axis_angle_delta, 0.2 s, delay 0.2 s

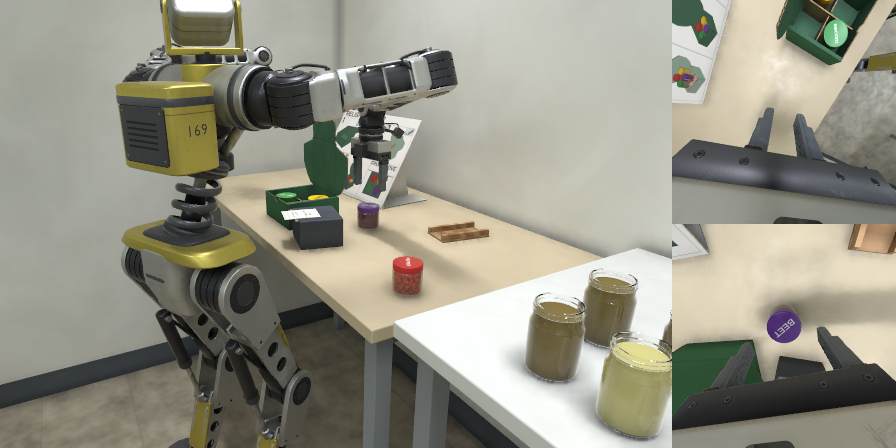R 442 -154 926, 0 0 -100, -30 -95 0, 87. L 516 263 1045, -4 -20 -98, -98 19 0, 29. Base. Camera -670 -822 1250, 77 54 -32, 57 -82 0

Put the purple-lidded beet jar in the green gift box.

right position: -0.2 0.1 -5.3
left position: 0.0 0.0 0.0
